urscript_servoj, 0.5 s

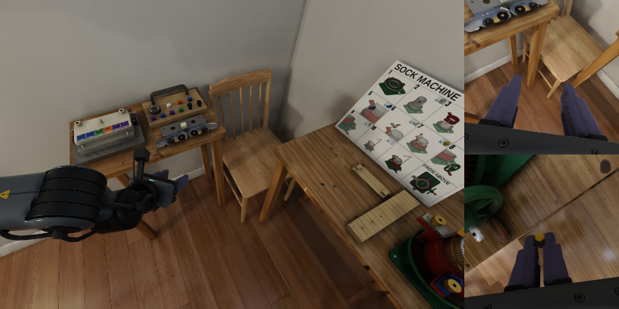R joints 9 126 -67 95 -15 43 -89, 236 -696 66, 23 20 -95, 14 -98 -17, 11. L joints 118 55 -118 137 -56 -38 -27, 494 197 148, 73 -13 -67, -17 -98 0, 50. Torso joints 509. Base. Camera 234 8 625, 60 6 -80, 11 -99 0
servoj([0.1536, 2.1972, -1.1691, 1.6548, -0.2582, 0.7437, -1.5600]) # right
rq_move(224) # right
servoj([2.0515, 0.9665, -2.0630, 2.3977, -0.9737, -0.6558, -0.4663]) # left
rq_move(120) # left
set_torso([0.509])
set_base([0.000, 0.000, 0.0000])

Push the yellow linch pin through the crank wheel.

servoj([0.4614, 2.1929, -1.4718, 1.6788, 0.0404, 0.8151, -1.6890]) # right
rq_move(255) # right
servoj([2.0517, 0.9654, -2.0631, 2.3978, -0.9750, -0.6566, -0.4644]) # left
set_base([0.000, 0.000, 0.0001])
